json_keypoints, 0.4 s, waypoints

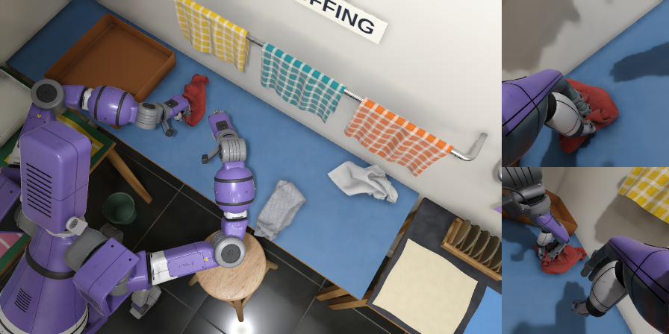R 639 -130 907, 16 21 -96, 59 76 27, 40, tips 15 19 124, 21 74 125, 4 75 125, -12 75 122. L 659 36 800, 14 -1 -99, -99 4 -14, 2, tips 16 -35 126, 22 -52 126, 4 -52 125, -13 -47 122. Base. Camera 209 -551 2126, 30 19 -93, 57 -82 1
{"right": {"points": [619.2, -156.2, 1022.6, 621.1, -153.3, 899.0, 656.7, -107.6, 915.2], "thumb": [15.2, 19.3, 124.4], "index": [20.6, 74.1, 125.4], "middle": [3.8, 74.9, 124.8], "ring": [-12.3, 74.6, 121.6]}, "left": {"points": [641.7, 37.0, 919.1, 647.7, 36.5, 798.7, 669.7, 35.6, 801.9], "thumb": [15.6, -35.0, 125.6], "index": [21.9, -52.0, 126.0], "middle": [4.4, -52.5, 124.7], "ring": [-12.8, -47.2, 122.1]}, "base": [0.0, 0.0, 0.000]}

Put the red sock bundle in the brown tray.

{"right": {"points": [619.8, -156.2, 1022.4, 621.6, -153.3, 898.7, 657.2, -107.5, 915.0], "thumb": [15.1, 19.3, 124.2], "index": [20.6, 74.7, 125.2], "middle": [4.3, 75.2, 125.0]}, "left": {"points": [639.6, 37.7, 928.9, 648.4, 37.0, 808.8, 668.2, 36.2, 812.0], "thumb": [20.3, -77.9, 102.8], "index": [18.6, -28.5, 114.0], "middle": [5.0, -41.7, 118.9], "ring": [-12.7, -47.8, 121.2]}, "base": [-0.2, 0.0, 0.000]}
